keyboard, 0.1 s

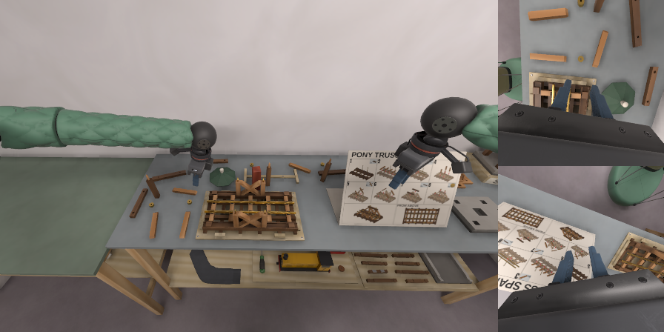R 437 429 386, 0 100 0, -85 0 -52, 30. L -198 552 514, -25 97 2, 13 1 99, 36. Base. Head 1 43. Camera 1591, 0 69 73, 100 0 0

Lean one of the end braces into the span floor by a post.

L> a18 f9 w11 j1
